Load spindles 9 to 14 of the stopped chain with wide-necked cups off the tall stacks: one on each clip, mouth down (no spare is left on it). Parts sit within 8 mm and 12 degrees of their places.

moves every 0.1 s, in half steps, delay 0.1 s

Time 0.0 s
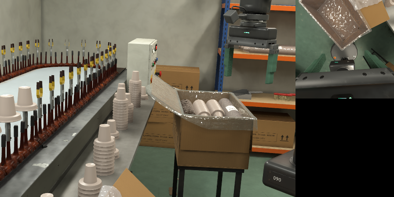C513 R567541501500600500431500572110e641464554

hold
B500500497
B500499489
B499498479
B499497468
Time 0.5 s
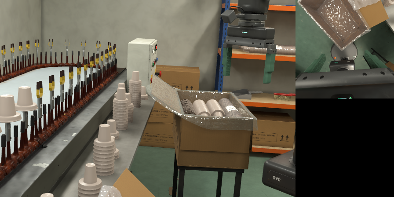C513 R564541504500600500433500574110e640464554

B498497458
B498496449
B498495441
B498495435
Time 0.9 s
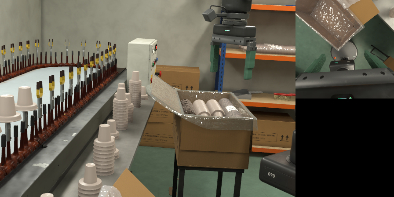C513 R555541520500600500445500584110e638464559

B497495429
B497494425
B497494422
B497494421
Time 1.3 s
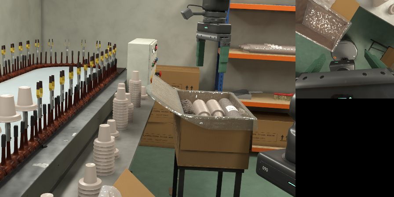C513 R547541547500600500465500594110e635464565

B497494422
B498494424
B498494427
B498495432
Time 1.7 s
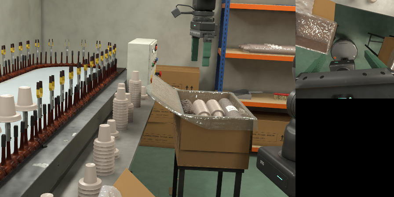C513 R544541575500600500488500599110e635464572

B497495439
B498496446
B498496454
B499497464
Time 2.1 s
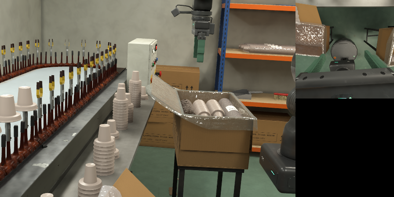C513 R546541595500600500505500600110e635464578

B499498474
B500499484
B501499494
B507497500
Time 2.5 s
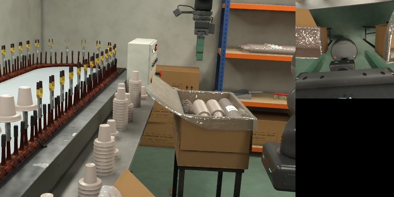C513 R548541602500600500510500599110e635464579

R500500500 B516494501
B526490500
B535485500
B544482500
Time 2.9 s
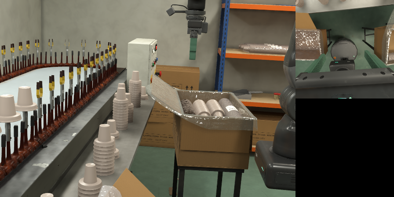C513 R538541606500600500510500600110e625464584

B551480500
B556478500
B559476500
B561475500
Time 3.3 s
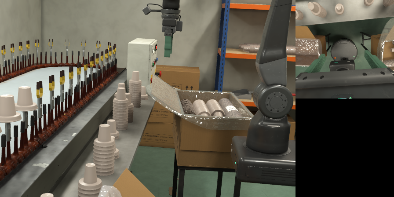C513 R515541618500600500510500600110e603464596

B561475500
B560476500
B557477500
B552479500
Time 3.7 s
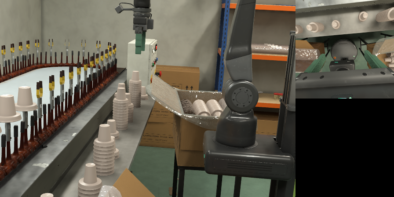C513 R490542632500600500510500600110e578464609

B545482500
B537485500
B529488500
B520492500
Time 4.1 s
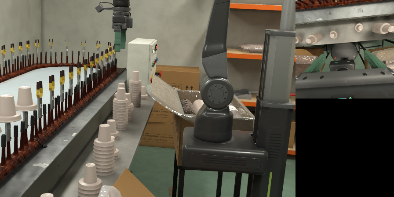C513 R473542640500600500510500600110e562464618

B509496500
hold
hold
hold
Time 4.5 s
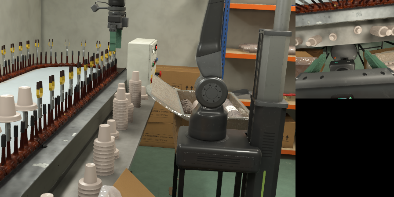C513 R472541641500600500510500600110e560464619

hold
hold
hold
R500502485500500500460
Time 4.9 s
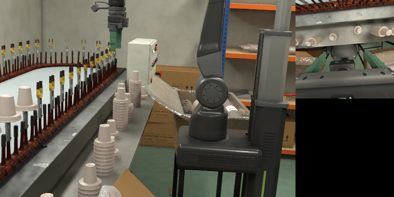C513 R472542641500600500510500600110e559464619

R501506466500500500460
R500520444500500500460
R499534425
R498546415500500500460
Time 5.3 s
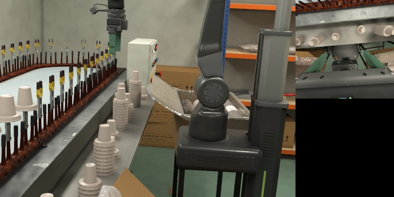C513 R471546630500600500510500600084e560464619

R498554413
R498560415
R499564417
R497568420
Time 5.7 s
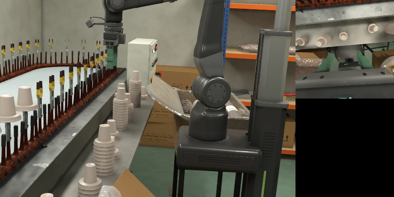C513 R471559611500600501510499599066e555465617

R498570421
R498570423
R498572423
R499574425
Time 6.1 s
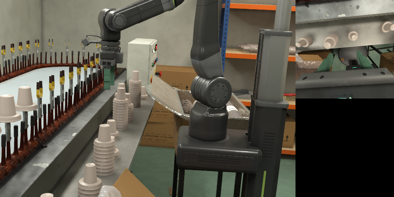C513 R470574594500600501510499600066e546466611

R498574430
R499568440
R498560451
R499546467
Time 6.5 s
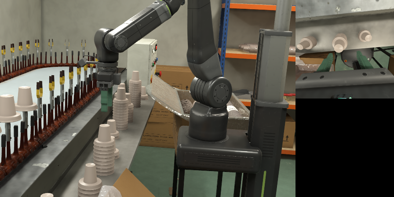C513 R470589581500600501510499600066e535469602

R499530484
R501514496
hold
hold
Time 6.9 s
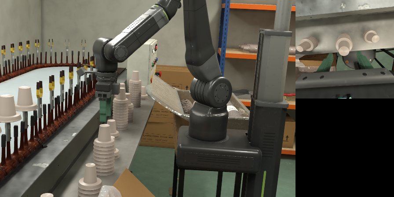C513 R469594578500600500510500600066e533471599

hold
hold
hold
R502498501
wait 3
R500506500
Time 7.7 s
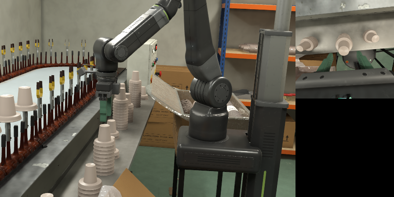C513 R470593578500600500510500600066e533471599

R498516501
R498528499
R498536499
R499536498
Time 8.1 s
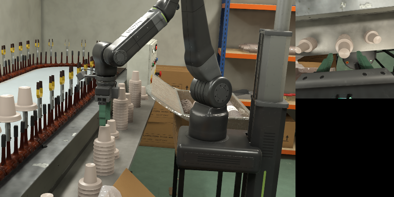C513 R469599578500600500510500600066e529473597

R500528500
R502520501
R502512501498500501470
R501504502
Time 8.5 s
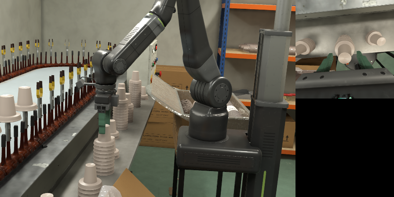C513 R469604578500600500510500600066e525474595

R501498502
hold
hold
hold
